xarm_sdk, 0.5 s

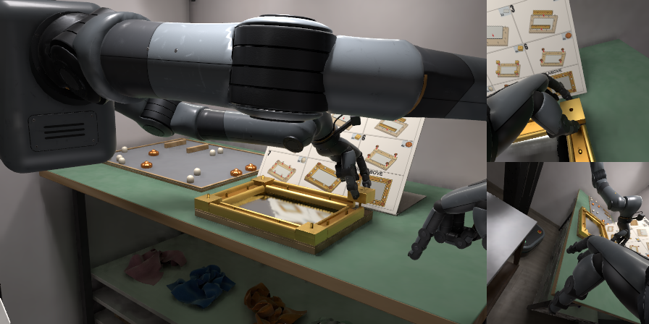R 456 -526 104, -1 1 -100, -10 100 1, 71, tips 17 -13 122, 29 105 124, 6 43 75, -13 40 67. L 666 -148 71, 11 -37 -92, -89 -45 7, 25, tips 16 -17 124, 26 -72 125, 6 -45 63, -13 -42 56. Base. Camera -112 -860 393, 53 81 -25, 84 -55 1
right.set_servo_cartesian([456.1, -525.7, 103.5, 179.5, -0.8, -174.5])
right.set_gripper_position(625)
right.move_thumb(17.0, -12.8, 121.9)
right.move_index(29.0, 105.1, 123.8)
right.move_middle(5.6, 43.4, 75.1)
right.move_ring(-13.1, 39.9, 66.7)
left.set_servo_cartesian([666.3, -148.2, 71.2, 175.7, -22.3, -61.6])
left.set_gripper_position(219)
left.move_thumb(16.1, -17.1, 123.5)
left.move_index(25.8, -72.0, 125.1)
left.move_middle(5.6, -44.6, 63.4)
left.move_ring(-13.5, -42.1, 56.4)
base.move(0.0, 0.0, 0.0)

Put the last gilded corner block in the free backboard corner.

right.set_servo_cartesian([456.1, -525.6, 103.6, 179.5, -0.8, -174.5])
right.set_gripper_position(619)
right.move_thumb(17.1, -12.5, 122.1)
right.move_index(28.8, 104.8, 123.8)
right.move_middle(5.6, 43.4, 75.0)
right.move_ring(-13.1, 39.9, 66.6)
left.set_servo_cartesian([666.4, -148.3, 63.2, 175.7, -22.2, -61.6])
left.set_gripper_position(85)
left.move_thumb(19.1, -35.9, 120.4)
left.move_index(24.3, -54.2, 120.4)
left.move_middle(5.6, -44.6, 63.8)
left.move_ring(-13.3, -41.7, 56.8)
